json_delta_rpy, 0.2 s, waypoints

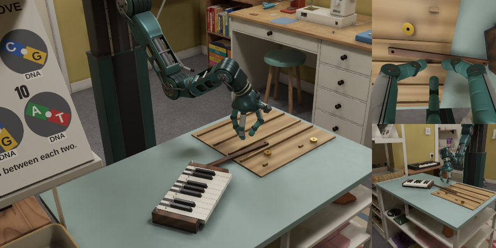R 544 118 94, 1 -7 -100, -43 -90 6, 30, tips 0 -24 152, 21 12 152, -20 11 152. Base. Camera 1498 -778 836, -73 50 -47, 59 80 -6

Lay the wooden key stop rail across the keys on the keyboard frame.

{"arm": {"position": {"x": -2.4, "y": -44.8, "z": -8.7}, "rotation": {"roll": 5.6, "pitch": 0.2, "yaw": -7.1}, "grip": 0.22, "thumb": {"thumb_x": 0.0, "thumb_y": -0.9, "thumb_z": 0.4}, "index": {"index_x": 0.9, "index_y": 0.5, "index_z": 0.4}, "middle": {"middle_x": -1.4, "middle_y": 0.5, "middle_z": 0.4}}, "base": {"forward": 0.0, "left": 0.3, "turn_left": 0.0}}
